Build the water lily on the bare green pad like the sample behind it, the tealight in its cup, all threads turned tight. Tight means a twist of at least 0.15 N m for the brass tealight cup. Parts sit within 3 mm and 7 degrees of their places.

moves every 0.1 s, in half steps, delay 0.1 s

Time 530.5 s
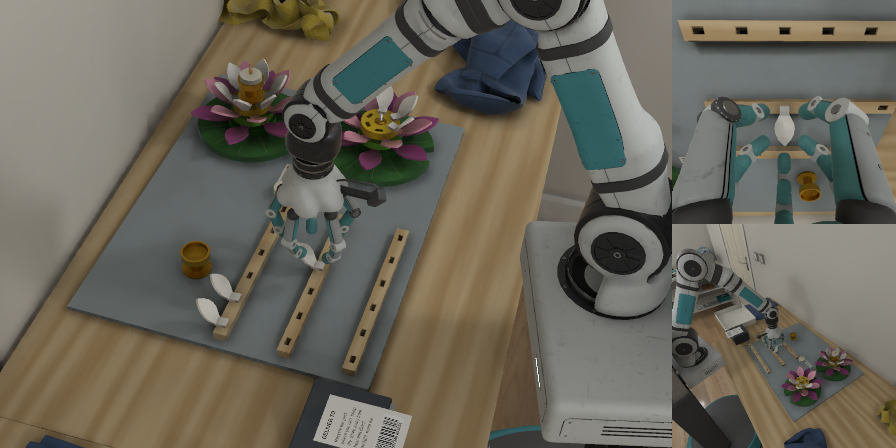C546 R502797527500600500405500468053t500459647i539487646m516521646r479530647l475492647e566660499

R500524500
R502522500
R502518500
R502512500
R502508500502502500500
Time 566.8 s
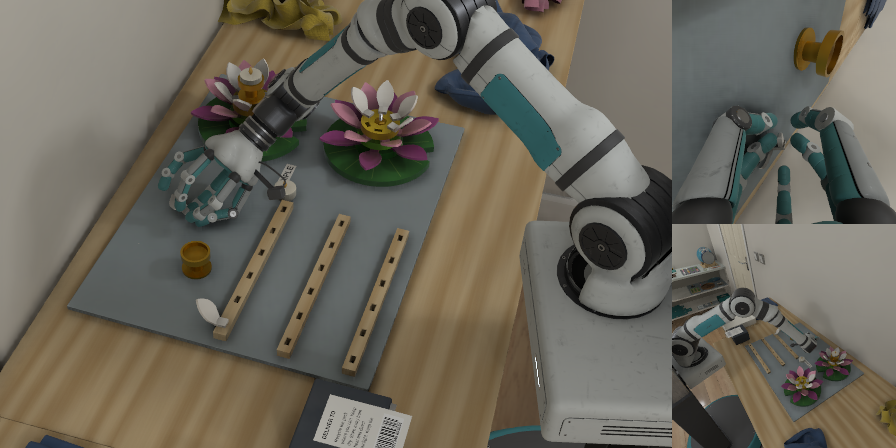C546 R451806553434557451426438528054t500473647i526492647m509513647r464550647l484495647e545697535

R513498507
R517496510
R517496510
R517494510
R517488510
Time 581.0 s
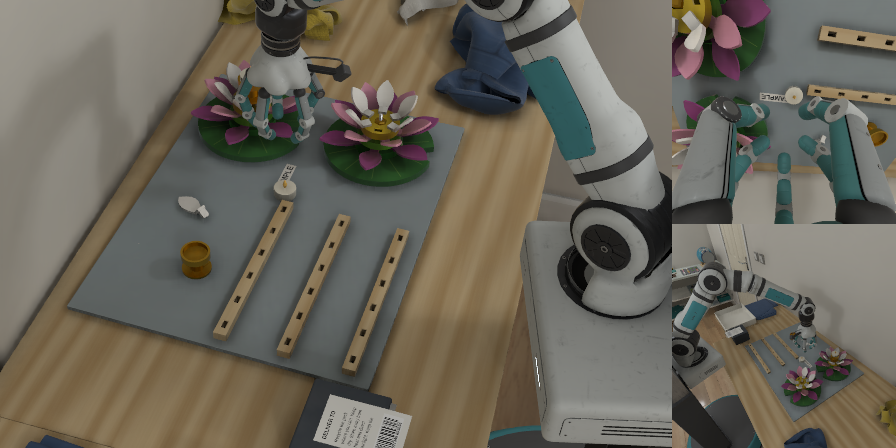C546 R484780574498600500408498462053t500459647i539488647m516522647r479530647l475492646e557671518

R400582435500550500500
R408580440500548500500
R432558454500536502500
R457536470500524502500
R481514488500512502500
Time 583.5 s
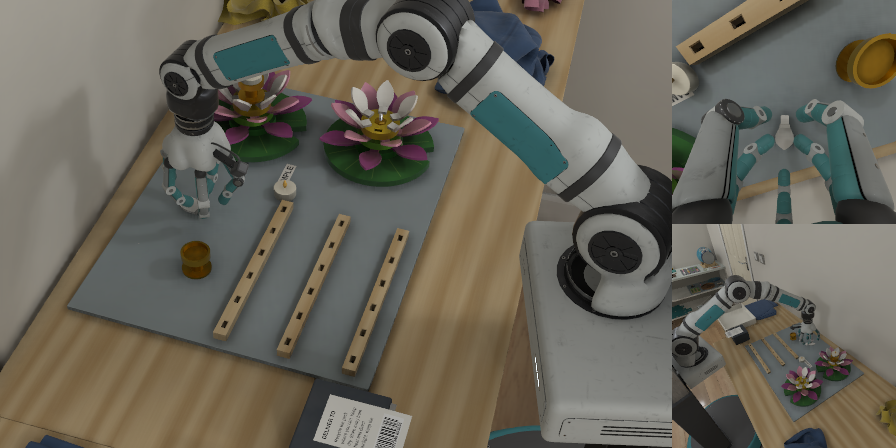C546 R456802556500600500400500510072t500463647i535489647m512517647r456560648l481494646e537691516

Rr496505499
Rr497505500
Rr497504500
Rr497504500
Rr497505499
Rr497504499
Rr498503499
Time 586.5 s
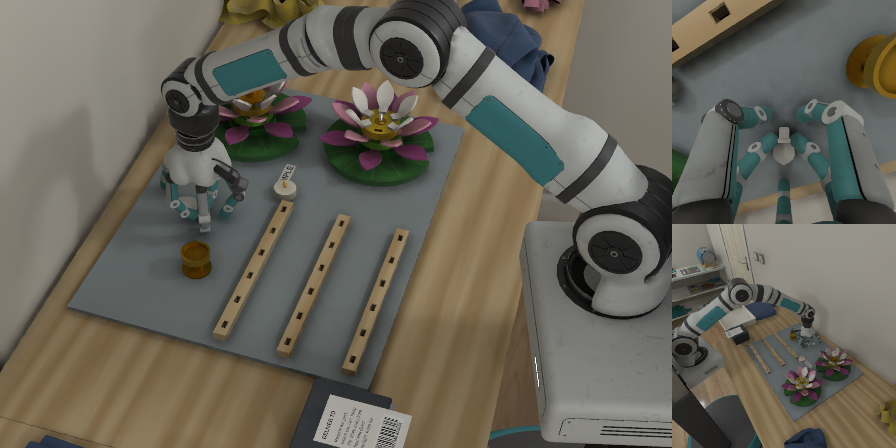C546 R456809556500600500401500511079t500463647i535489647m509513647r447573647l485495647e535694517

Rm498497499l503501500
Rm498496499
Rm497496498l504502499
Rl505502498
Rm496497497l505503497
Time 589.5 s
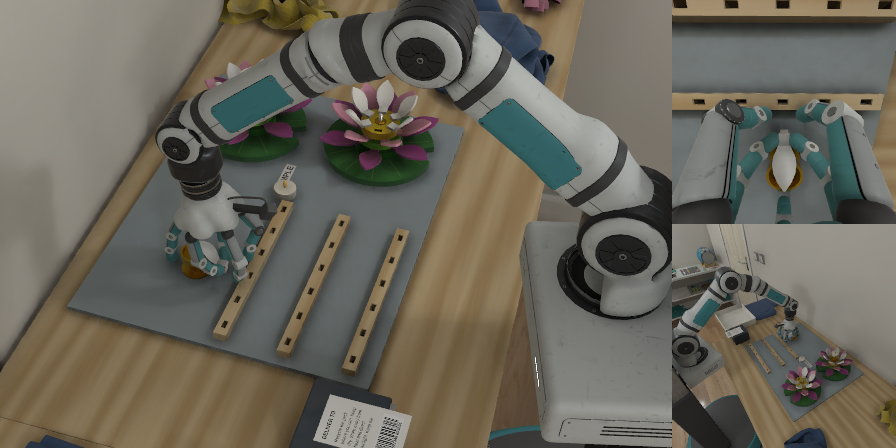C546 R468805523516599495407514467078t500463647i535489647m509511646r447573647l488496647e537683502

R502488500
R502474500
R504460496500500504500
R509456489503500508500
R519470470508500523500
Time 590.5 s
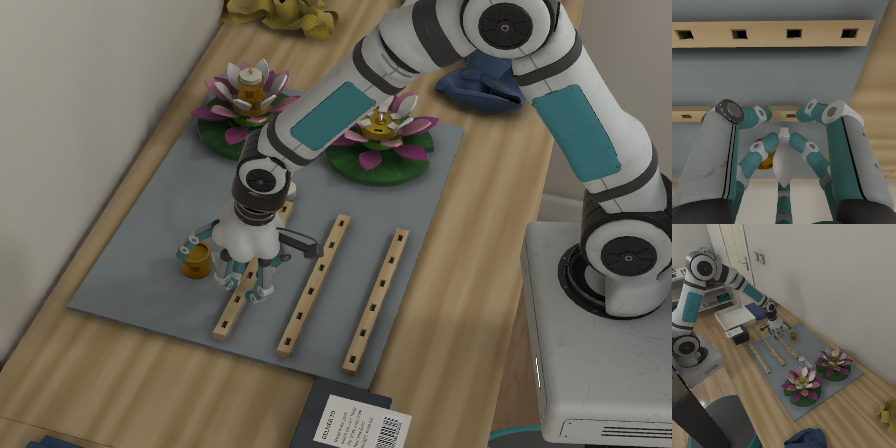C546 R476801508475596509408479467078t500463647i535489647m508511646r447573647l488496647e557663491

R505518493
R502508500500500502500
hold
hold
hold
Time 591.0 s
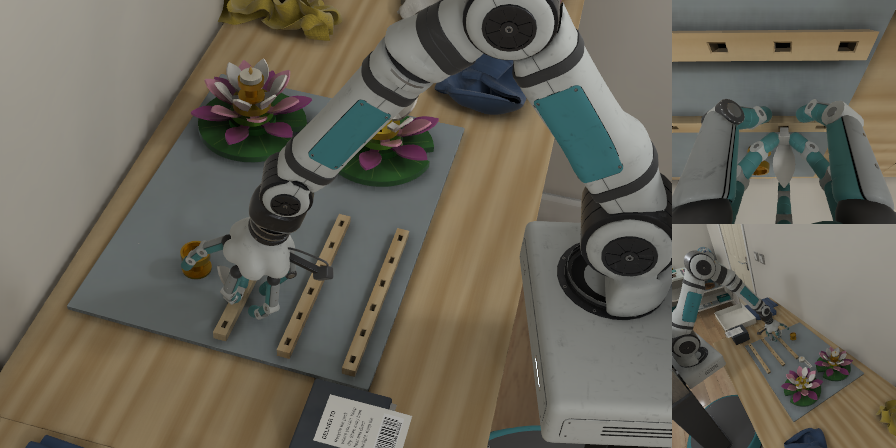C546 R476803507472595509409476467078t500463647i535489647m508511646r447573647l488496647e557664491

hold
hold
R502498504
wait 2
R500500500500500498500
R498500500497498490500
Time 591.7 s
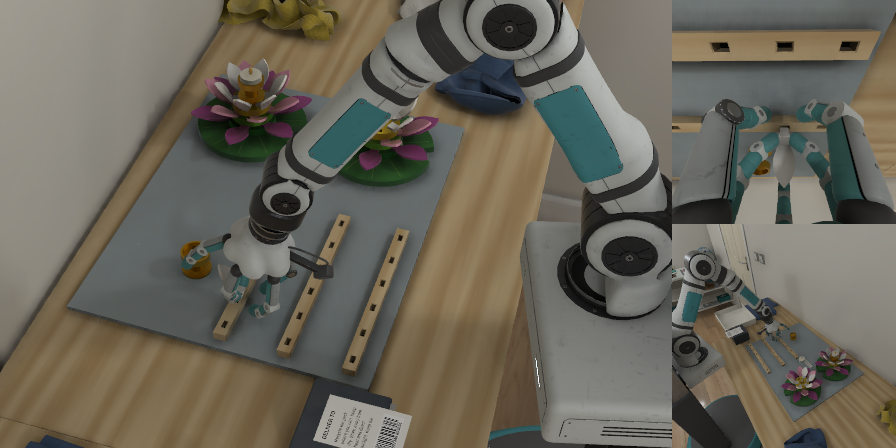C546 R476803507472596509408476467078t500463647i535489647m508511646r447573647l488496647e556664491

R498500502495496484500
R496502502495496488500
R494504503
R494506503
R494504503
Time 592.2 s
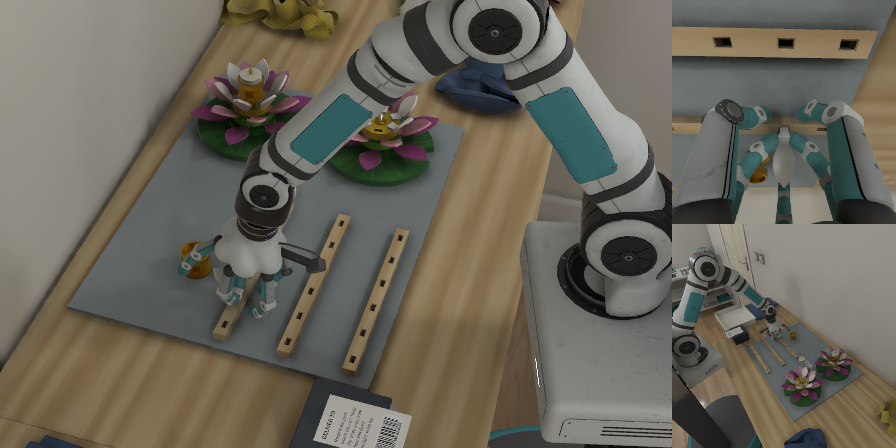C546 R475805507480598505408483466078t500463647i535489647m508511646r447573647l488496647e553666492

R496504502
R500504502
hold
hold
hold
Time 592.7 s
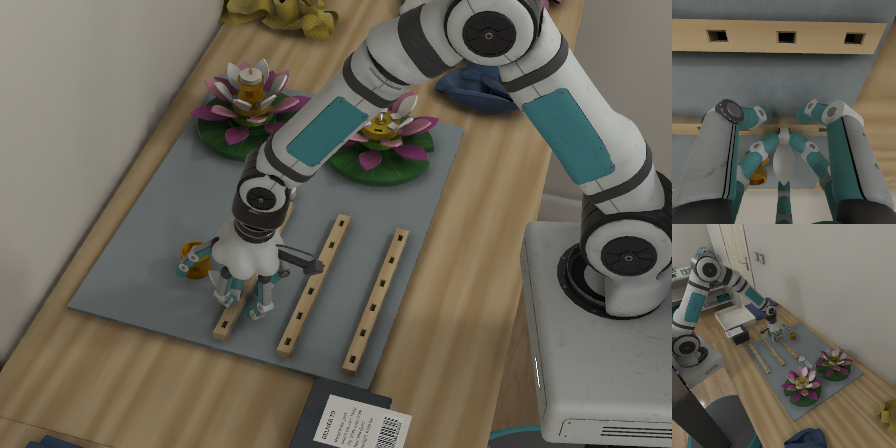C546 R474806508480598506408483466078t500463647i535489647m508511646r447573647l488495647e552667492

R502500500503502512500
R504502500506502520500
R506500499505500516500
hold
hold
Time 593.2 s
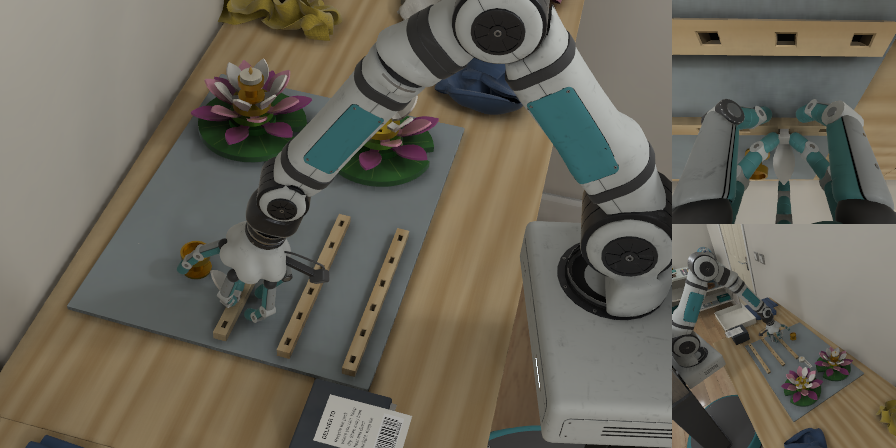C546 R475806508470595509410475466078t500463647i535489647m508511646r447573647l488496647e554665491

hold
hold
Rm503504500l495498500
Rm505507500l492497500
hold
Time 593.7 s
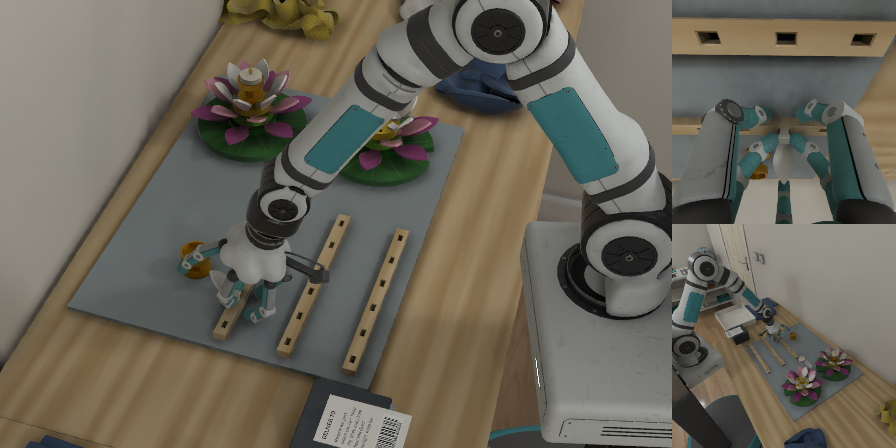C546 R475806508470595509410475466079t500463647i535489647m509512646r447573647l486495646e554665491

Rm503504500l495499500
Rm499500500l500501500
Rm498498500l502501500
hold
hold
hold
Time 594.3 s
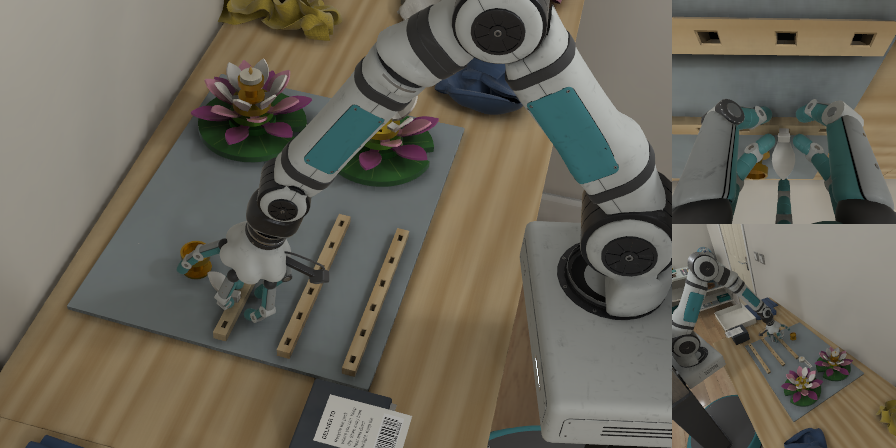C546 R475806508470595509410475466081t500463647i535489647m511515646r447573647l482494646e554665491

R500496502495500486500
R500492502491500473500
R498490500491500469500
R498488500491502469500
R500488500491502471500
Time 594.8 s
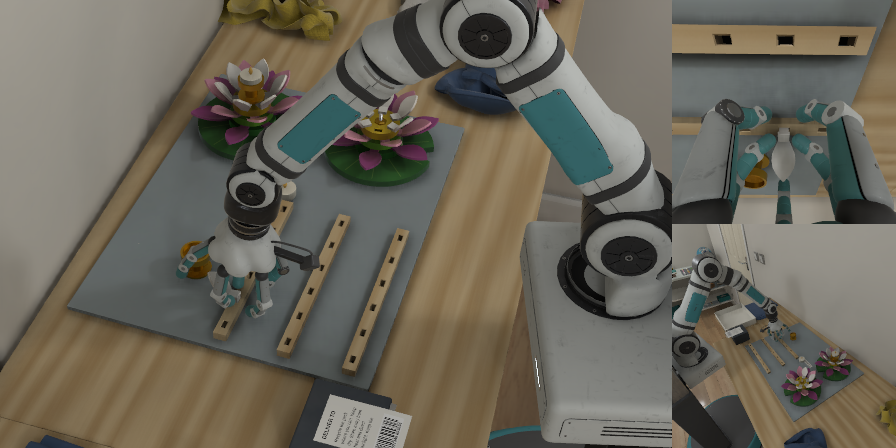C546 R475805508492600503406493467081t500463647i535489647m511515646r447573647l482494646e550669493

R500490502491500473500
R500494502494500482500
hold
hold
hold
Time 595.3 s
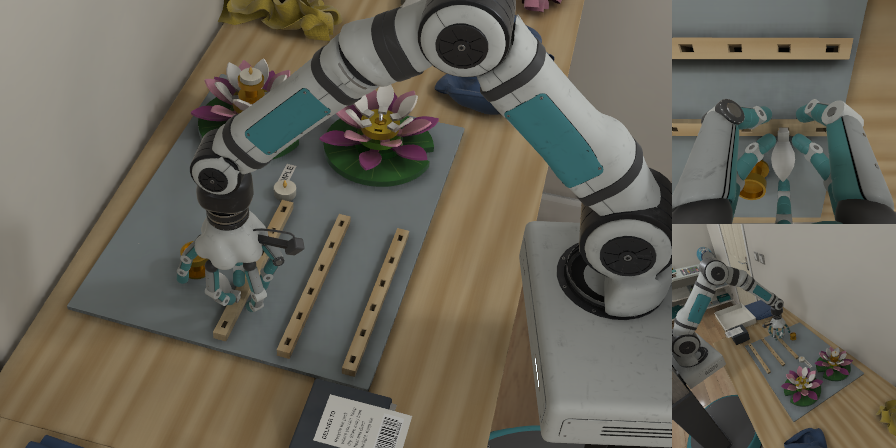C546 R475803507505600499406504467081t500463647i535489647m511515646r447573647l482494646e546672494

Rm495493500l508503500
hold
Rm495493499l508503499
Rm497495500l506502500
Rl503501500
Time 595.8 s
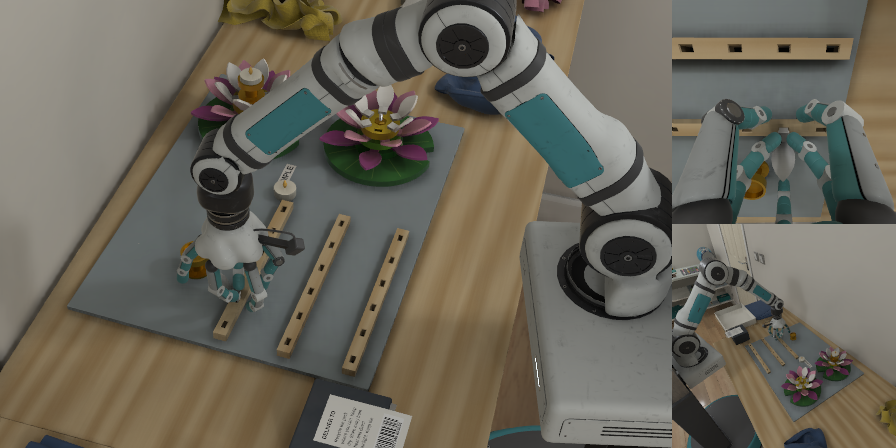C546 R475803507505600499406504467075t500463647i535489647m506508646r447573647l490497646e546672494

hold
Rm499499500
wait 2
R502502500
R502504500
R502504502
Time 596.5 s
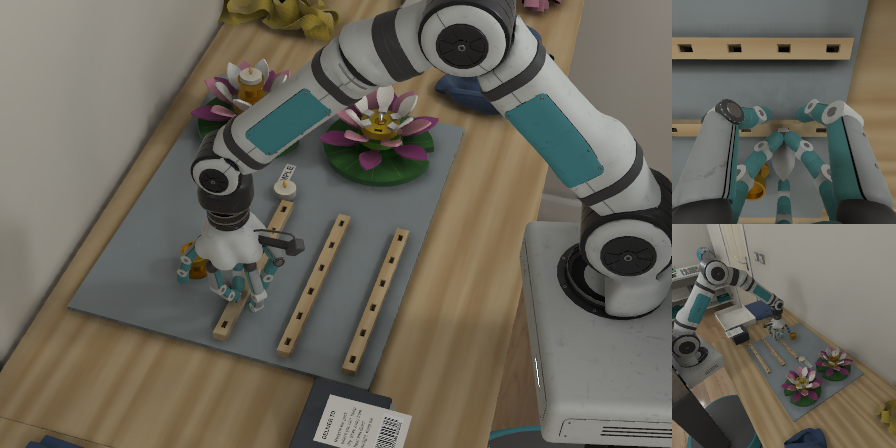C546 R475804507505600499406504468074t500463647i535489647m505506647r447573647l492497647e545672494

R502504502
hold
R502502500
Rm500501500
R502504500l501500500
hold
Rm500502500
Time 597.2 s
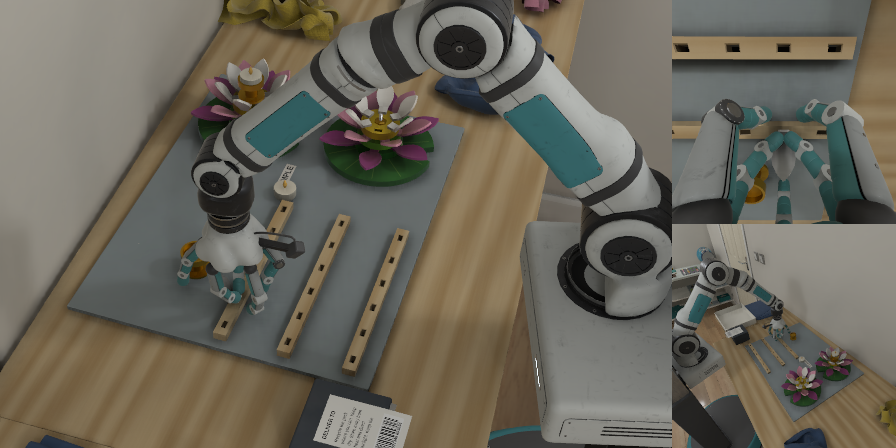C546 R475805507505600499406504468073t500463647i535489647m505506646r447573647l493498646e545673494

Rm500503500
Rl499500500
Rm499503501l498500501
hold
R502500502
R502496502
R502492502m501498500l499499500
Rm501497500
hold
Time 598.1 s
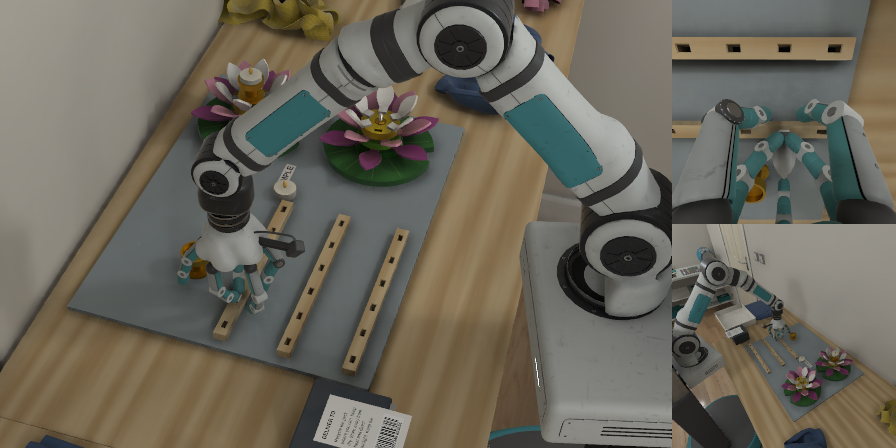C546 R475804508505600499406504467074t500463647i535489647m505507647r447573647l492497646e545672494

Rm500499500
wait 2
R500500500
R500504500
R502504500
hold
Rm500501500l501501500
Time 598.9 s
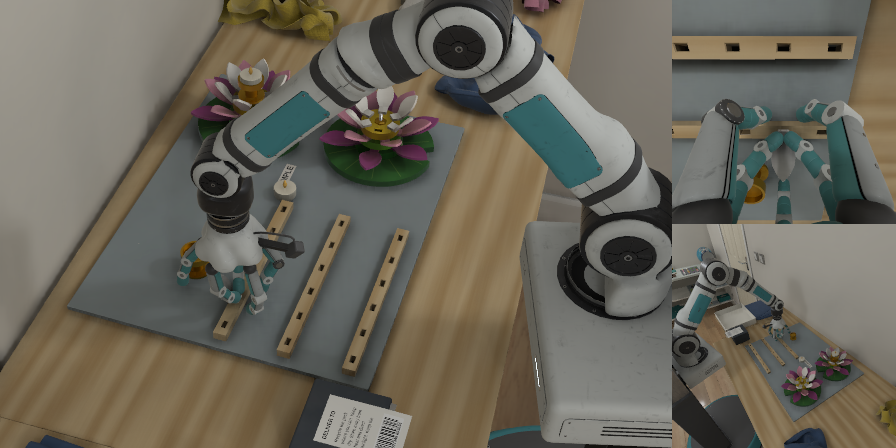C546 R475805507505600499406504467073t500463647i535489647m505506646r447573647l492497646e545673494

Rm500502501l501501501
Rl501502501
R502502502m500502501
hold
R502504500l499500500
Rl498500500
Rm499500500l496499500
hold
Rl499499500
Rm501500500
R502496502m502501501l502500501
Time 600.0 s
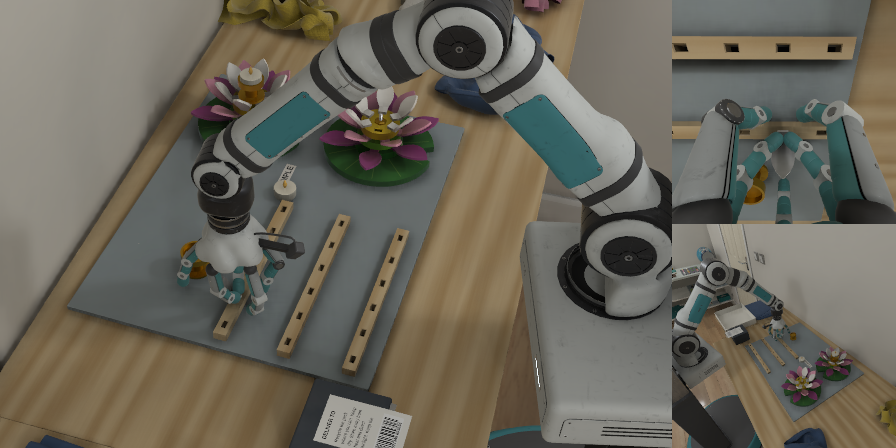C546 R475805507505600499406504467073t500463647i535489647m504506646r447573647l492497646e545673494

R502492502m503501501
Rm501501501
hold
Rm499500499l500500499
Rm499499499
hold
R502502502l499500500
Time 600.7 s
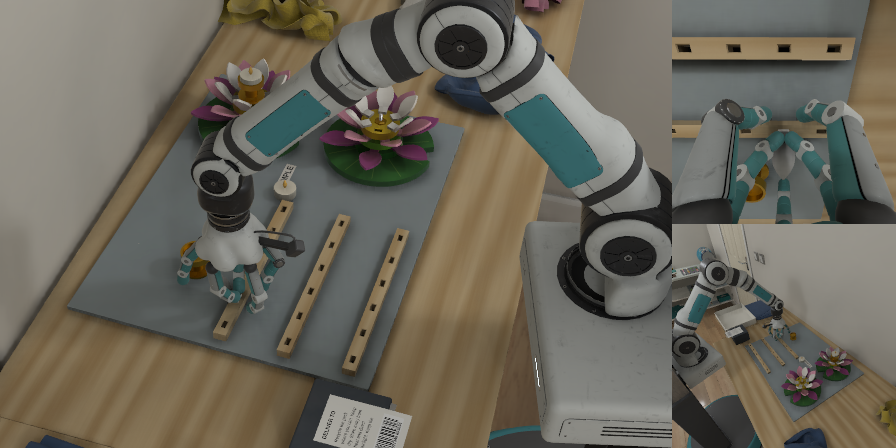C546 R475804507505600499406504467074t500463647i535489647m505507647r447573647l493497646e545672494

R502504502
hold
R502502500
R502500500m499501501
Rl499501501
hold
R502502500m499502501l499501501
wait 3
R502492502
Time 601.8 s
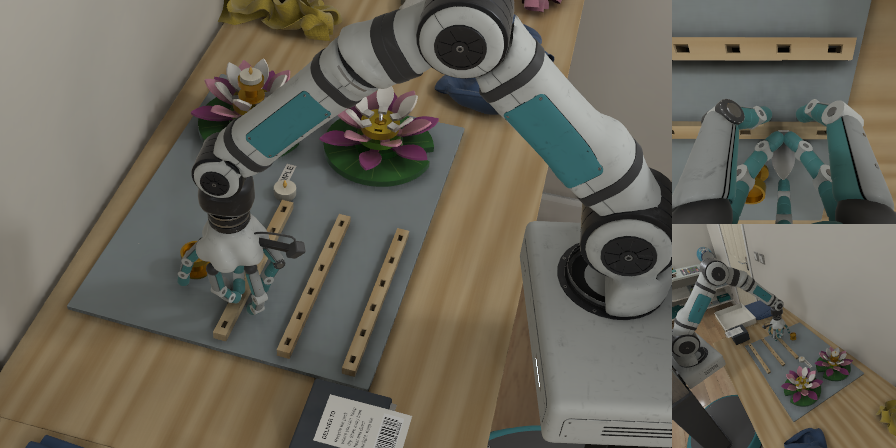C546 R475805507505600499406504468073t500463647i535489647m504506647r447573647l492498647e545673494

R500478502
R492460503500500502500m501499499l501500499
R484452505501500506500
R479464508503500506500
R481482508503500506500
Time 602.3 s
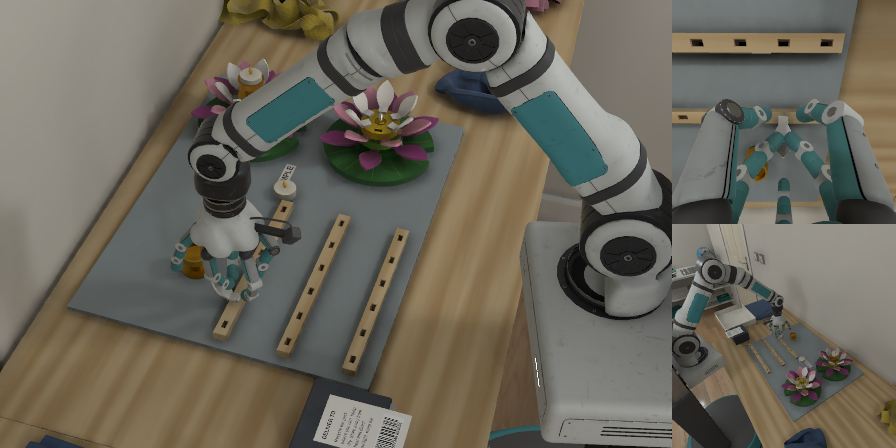C546 R472797508502600499405502468074t500463647i535489647m505507647r447573647l492498647e548670493

R488494505
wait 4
R502498500
hold
hold
R502498500t500496500i504499500m505507501r501498499l492497501
Rr509488504
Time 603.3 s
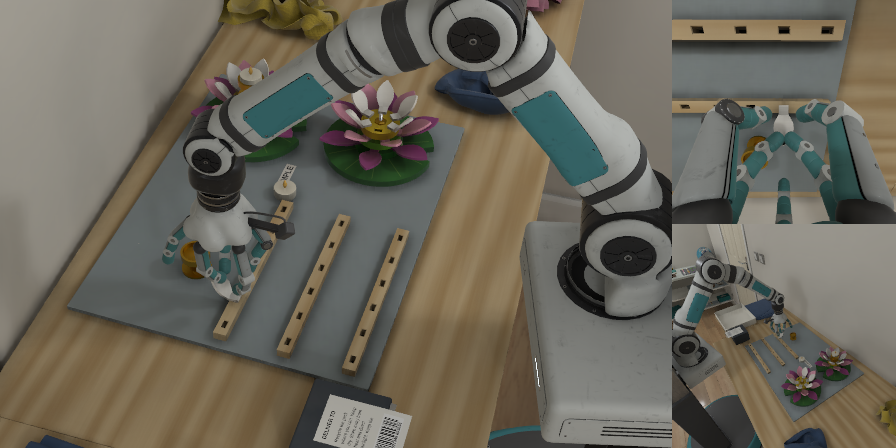C546 R470796509500600500405500467074t500463647i535489647m505507647r447573647l492498647e548670493

Rm505507501r512484505l492497501
Rm505507500r512484504l492497500
Rm505507500r512484503l492497500
Rm505507500r512483501l492497500
Rr512484500l493498500
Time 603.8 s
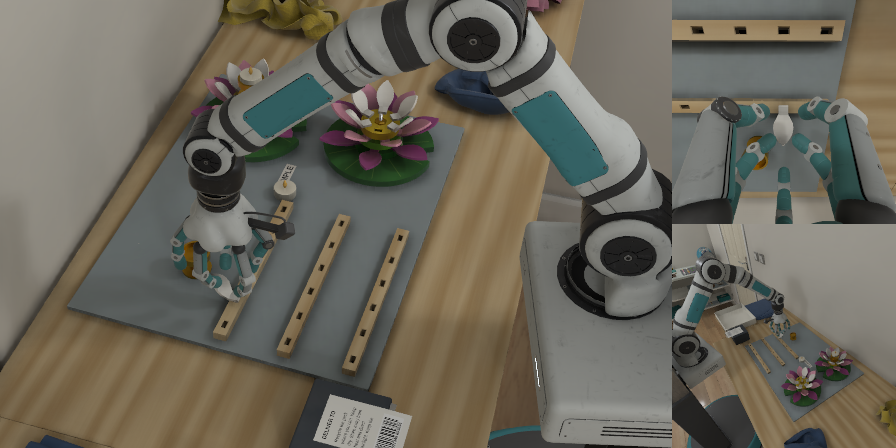C546 R470796509500600500405500467068t500459647i539488647m512517647r462552652l480493647e548670493

Rm502503500r510487499
Rr507490498
Rr505493498
Rr504494497
Rr503495497
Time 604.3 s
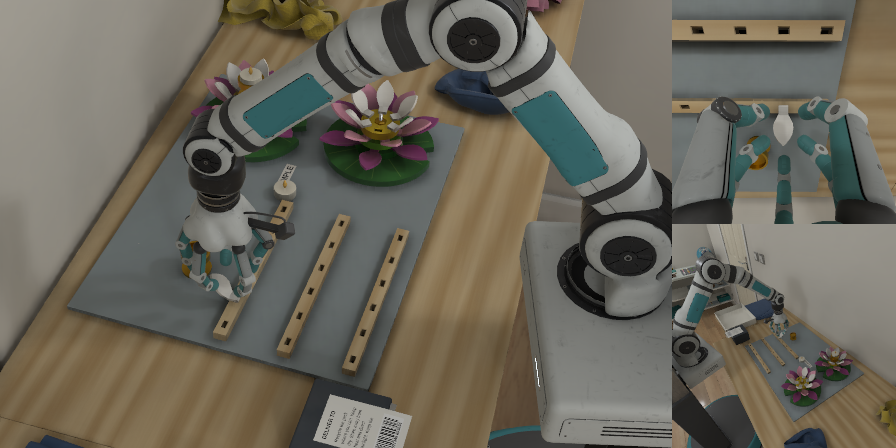C546 R470796509500600500405500467057t500459647i539488647m515521647r475535650l475492647e548670493

Rr503496497
hold
hold
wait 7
R504510502500500502500
R504522502
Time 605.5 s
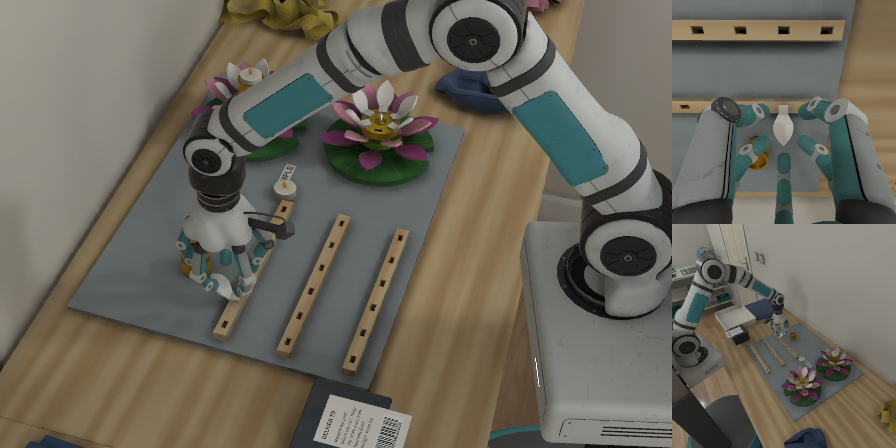C546 R470796509500600500405500467053t500459647i539488647m515521647r479529646l475492647e548670493

R504526500
R502522500
R502516502
R502512502
R502508500
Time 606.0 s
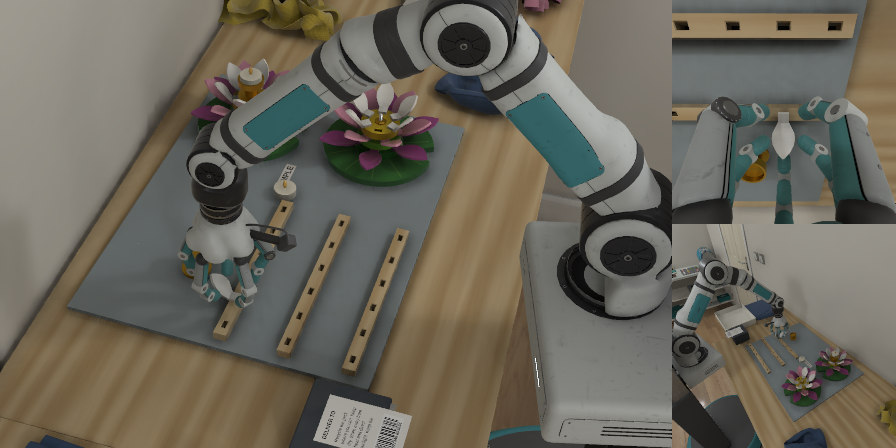C546 R470802509500600500405500467053t500459647i539488647m515521647r479529646l475492647e546672494

hold
hold
R502498502
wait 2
Rm496494500r506492500l508503500
hold
Rr505493500
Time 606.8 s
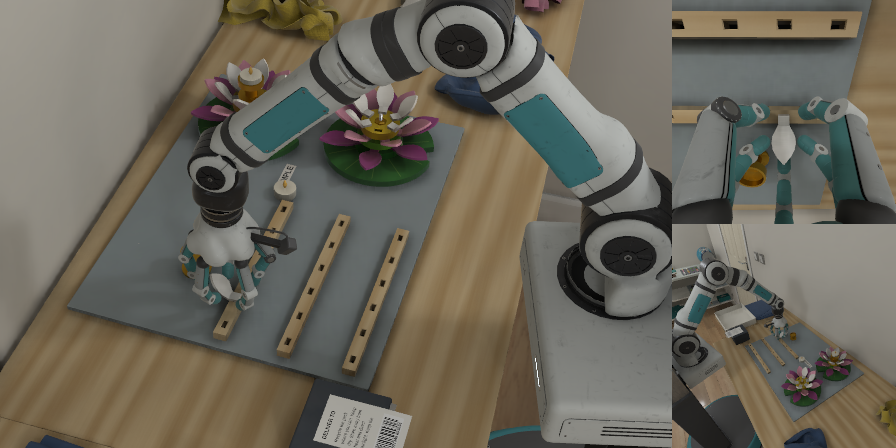C546 R470803509500600500405500467051t500459647i539488647m515520647r480528646l476492647e545672494

Rm496495498l506502498
Rm493493496l509503496
Rm491491495l512504495
Rm489489493l514505493
Rm488489493l515507492
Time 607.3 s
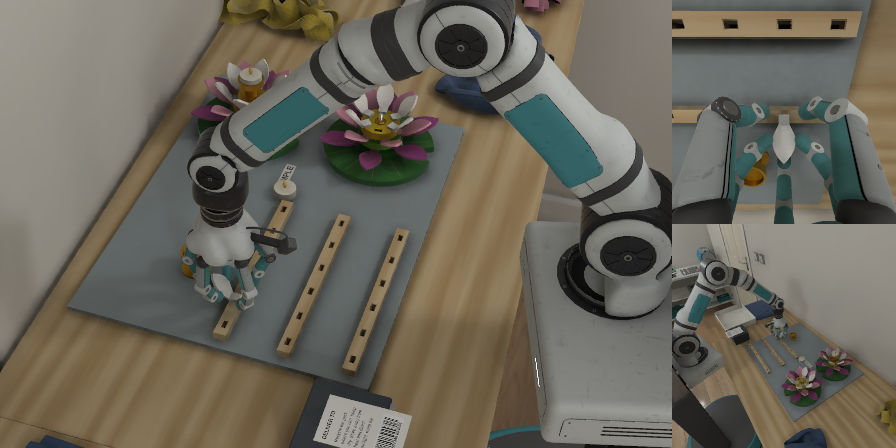C546 R470803509500600500405500467042t500460647i539488647m512516647r485522646l481492648e545672494

Rm488489492l515509491
hold
hold
R502486500
R502470502
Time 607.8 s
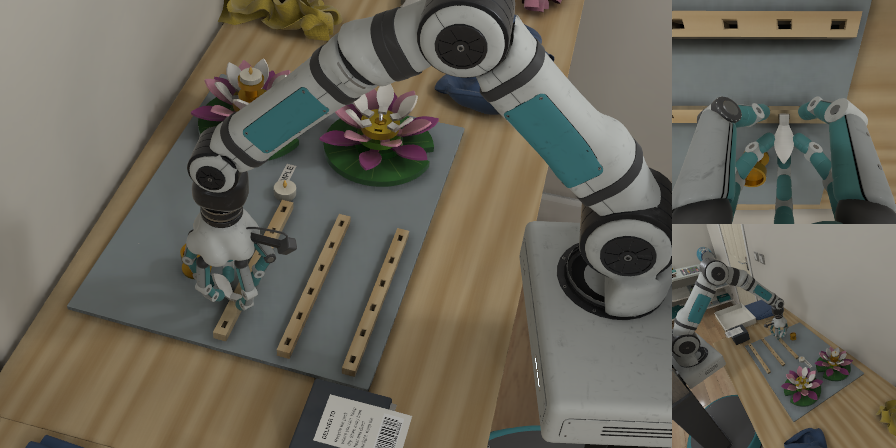C546 R470803509500600500405500467041t500460647i539488647m511514647r485521646l483493647e546672494

R504444504500498500500
R509422511500492500500
R523410534498476500500
R540406559498458500500
R556406581498442500500
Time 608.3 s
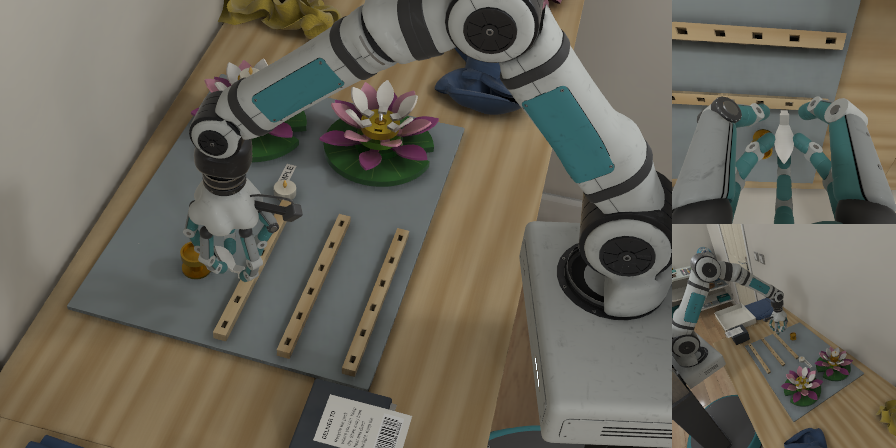C546 R473787512499600500409499459041t500460647i539488647m511514647r485521646l484493646e554665494

R567408594498430500500
R569414600498424500500
R569424600498424500500
R569446600500424502500
R570468602500424502500
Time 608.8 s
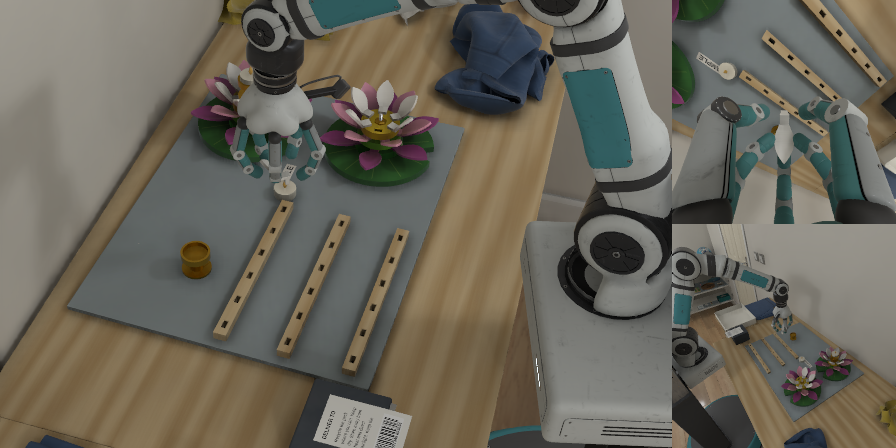C546 R491762540499600497458497409041t500460647i539488647m511514647r485521646l484493646e575656499

R572484602500426502500
R571494600498426502500
R567498594500428502500
R560500587500432502500
R546500566500448502500
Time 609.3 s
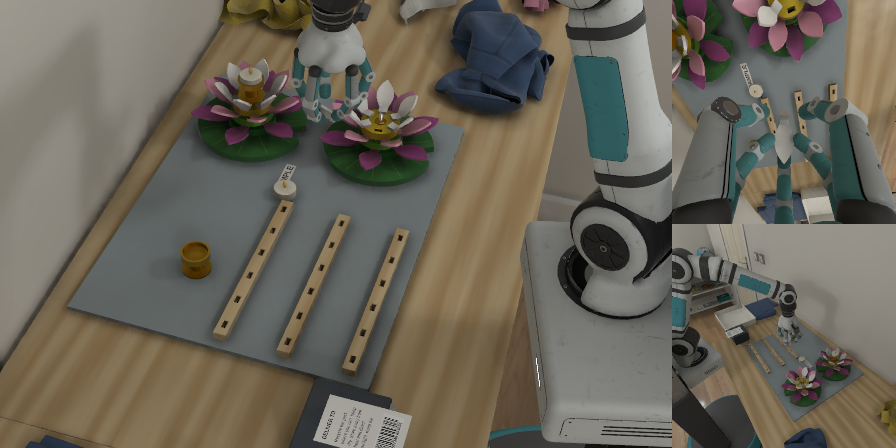C546 R508759564499600495519495402041t500460647i539488647m511514647r485521646l484493646e579656505

R530498539500470502500
R514498517502486500500
R504498504502494500500
hold
hold
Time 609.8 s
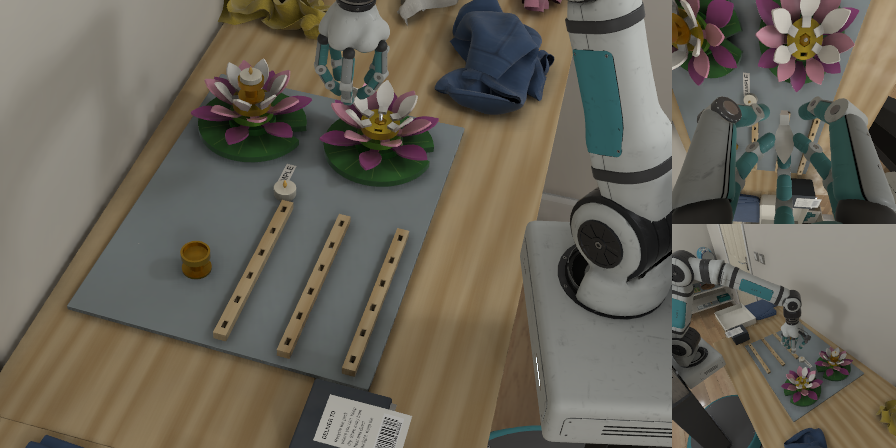C546 R515759574499600494545495411041t500460647i539488647m511514647r485521646l484493646e580657509

hold
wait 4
B499499500
B494492500
B486482500
B479472500
